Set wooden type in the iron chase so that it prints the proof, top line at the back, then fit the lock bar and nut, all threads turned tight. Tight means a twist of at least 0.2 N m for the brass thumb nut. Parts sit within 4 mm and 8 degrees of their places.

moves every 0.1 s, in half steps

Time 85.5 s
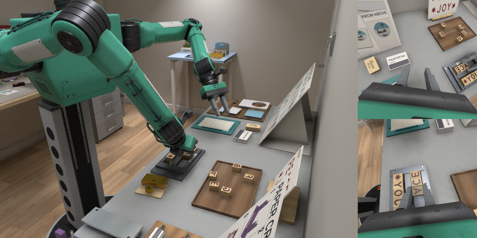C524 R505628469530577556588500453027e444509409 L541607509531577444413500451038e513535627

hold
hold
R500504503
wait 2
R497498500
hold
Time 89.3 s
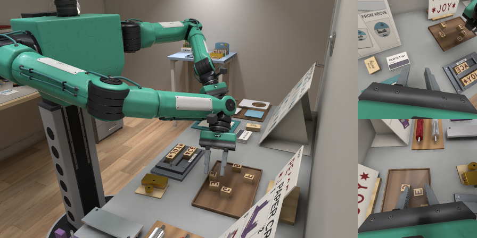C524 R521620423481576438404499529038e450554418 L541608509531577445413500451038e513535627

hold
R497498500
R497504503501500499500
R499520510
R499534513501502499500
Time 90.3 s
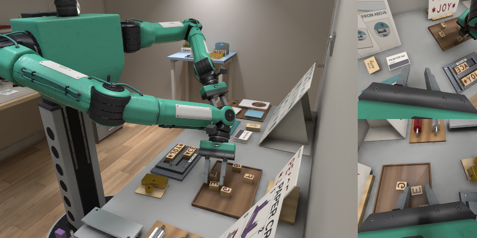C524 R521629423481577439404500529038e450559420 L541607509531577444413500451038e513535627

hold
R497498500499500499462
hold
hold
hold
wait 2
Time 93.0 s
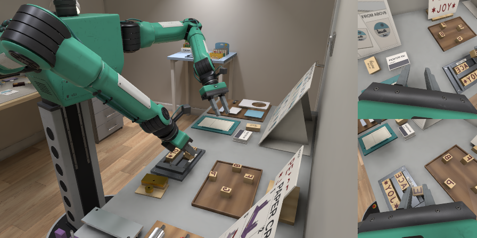C524 R506618455550577540562500422027e430508392 L541607509531577445413500451038e513535627

R486502525500452500500e553444588
R480506525499456501500e532486548
R477510528500466500500
R483508525500478500500
R491504516500490500500
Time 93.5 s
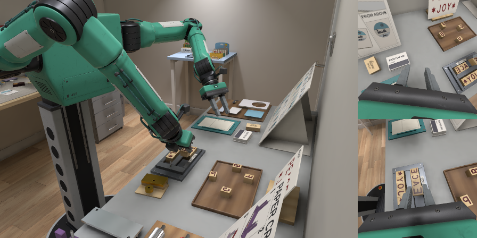C524 R502620463530577556588500453027e439502405 L541607509531577445413500451038e513535627

R496498507500496500500
hold
R499498499
R500500497
R499506499501502499500
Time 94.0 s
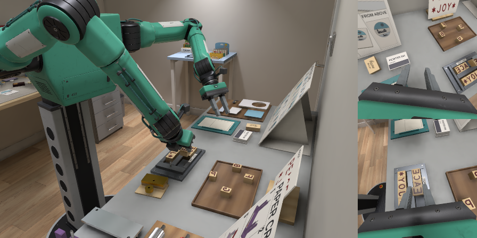C524 R502620464529577557589500454027e440502406 L541608509531577444413500451038e513535627

R499512499
R497520497
R499526499
R497526500
R496520502
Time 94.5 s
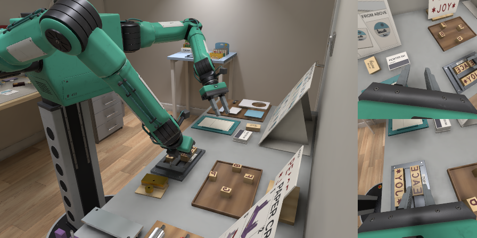C524 R502626464530576557589500454027e440507404 L541607509531577444413500451038e513535627

R499516499500502500500
R500512503
R500502503
R502502504
hold
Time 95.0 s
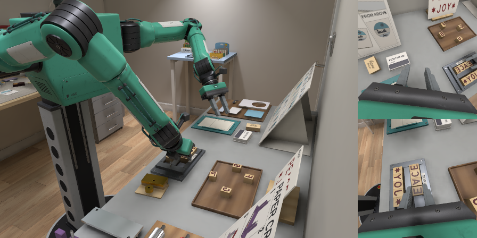C524 R502628464530576557588500453027e441510404 L540607509531577444413500451038e513535627

hold
hold
R499498499
hold
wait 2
R497498500
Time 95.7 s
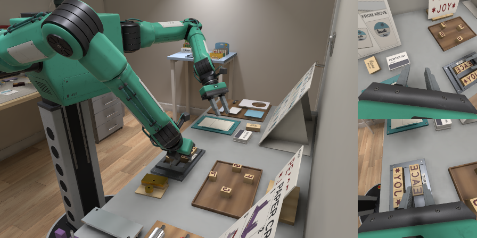C524 R502628464530576557588500453027e441510404 L541608509531577444413500451038e513535627

hold
hold
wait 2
R497498500500500500511
hold
hold
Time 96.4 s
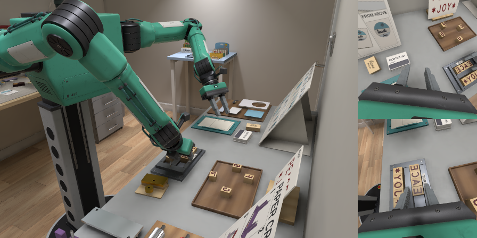C524 R502628464530576557588500453038e441509404 L541608509531577444413500451038e513535627

hold
R499486499 L495500488500498500500
R499466499 L490504464500496500500
R485450484500506500500 L483508436500488500500
R462446455500518500500 L477514409501478499500
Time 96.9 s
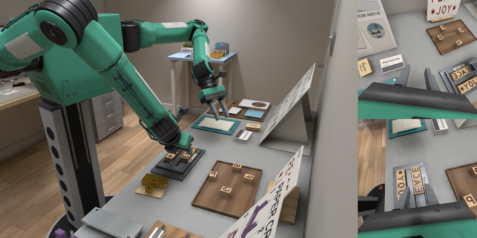C524 R500620462532576556587500450038e438504403 L539609499535577447416499445038e520536619

R441452428500532500500 L472516388503470500500
R427466410501544499500 L470516378501462501500e588536331
R424474408501552499500 L470518381501458501500e571536316
R425478410500558500500 L470518384500456500500e550542313
R426478412499558501500e333582395 L470516387500456500500e529546313
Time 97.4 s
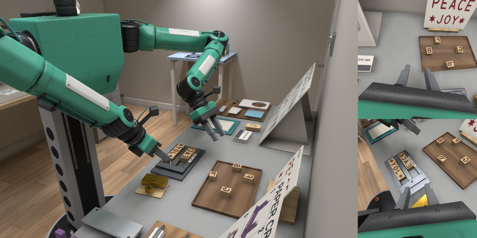C524 R481612438554576536555500417038e405507374 L531615468551578463442500419038e539545575

R425478410500558500500e320602413 L470518387501456501500e509548314
R427480410500552500500e323602440 L472518388501460501500e491542328
R433482416500542500500e343582468 L472518394500468500500e478536351
R443484429500532500500e382546488 L477514412500478500500e476526384
R459488450497520500500 L484510437500488500500
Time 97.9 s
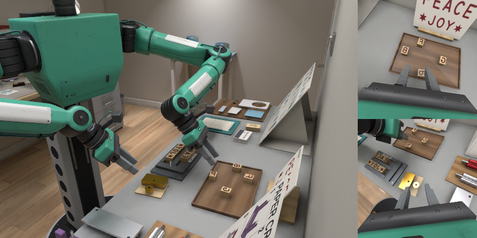C524 R463608416563576512519500402038e361529360 L524619440558579481468501405038e536555533

R476492470497510500500 L491506462500494500500
L496502486
R497498500
L500498503
hold
R500498503
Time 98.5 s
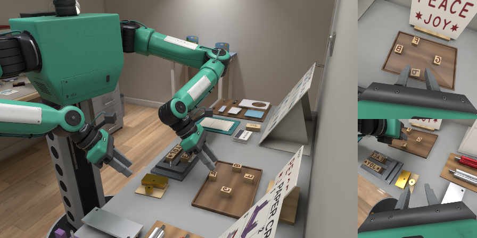C524 R461607413564577510516500401038e354529361 L523620437559579482469501405038e534557527

L500498503
R503498506 L502498504
L503498506
hold
hold
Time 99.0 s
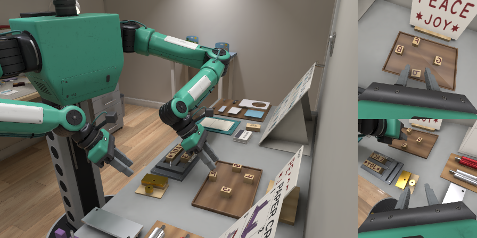C524 R461607414564577510516499401038e355529361 L523620437559579482469501405038e534557528

hold
L499520501
L499540501497500500500
L499544501
L499534501
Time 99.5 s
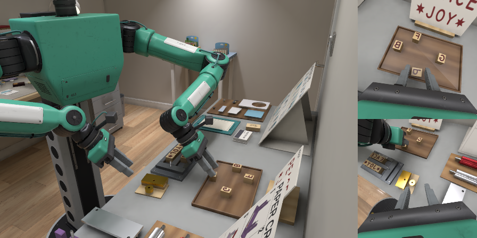C524 R461607414564577510516500401038e355529361 L523628437558579481470500405038e533561528

L499522501
L497512503
hold
L500500503
L500498503500500500462
